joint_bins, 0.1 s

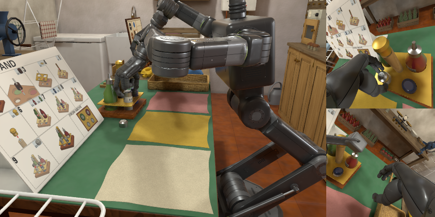R joints 130 32 -96 126 82 -91 102, 420 -80 192, 0 0 -100, 99 -17 0, 46, tips 15 16 124, 24 77 126, 6 77 125, -10 40 66, -22 39 59. L joints 100 37 -87 122 60 -100 111, 474 118 90, 0 -12 -99, -88 -47 6, 37, tips 15 -20 124, 24 -72 125, 6 -72 125, -10 -40 66, -21 -40 59. Torso joints 193. Base. Camera 365 1066 385, -2 -93 -36, -100 3 0

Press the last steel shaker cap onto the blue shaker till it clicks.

128 128 128 128 128 128 128 122 128 128 128 128 128 128 128 128 128 128 128 128 128 128 128 130 129 130 128 131 127 127 100 128 128 128 128 128 128 128 128 128 128 128 128 128 128 128 128 128 128 128
